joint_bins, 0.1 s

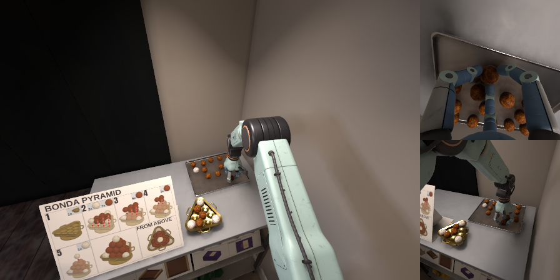R joints 21 49 80 3 45 -92, 538 -218 31, 0 0 -100, 36 93 0, 31, tips 0 -24 147, 20 11 147, -21 12 147. Torso joints 291. Base. Camera 49 170 739, 72 -37 -59, -46 -89 0

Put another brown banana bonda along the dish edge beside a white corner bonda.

128 128 128 128 128 128 27 128 128 128 128 128 128 128 128 128 128 128 128 128
